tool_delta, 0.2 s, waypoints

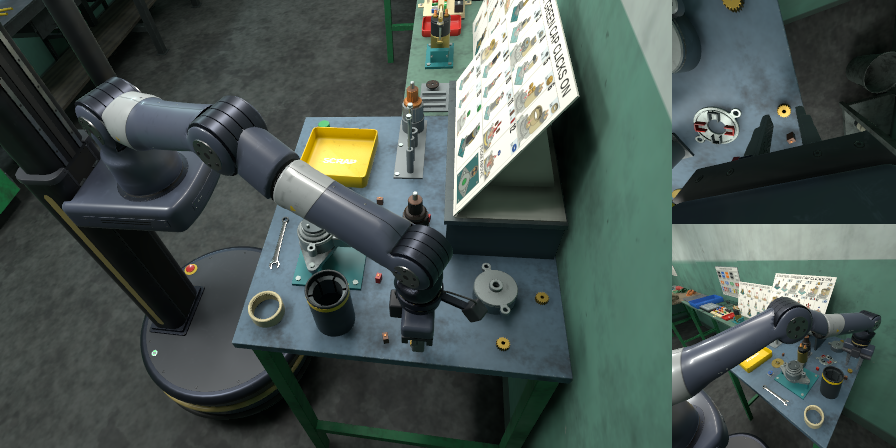R 35 747 366, -1 100 -1, -17 -1 -99, 35. Base. Camera 793, -11 76 64, 99 14 0

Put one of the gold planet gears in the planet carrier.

R498499514501500500500 B500500500
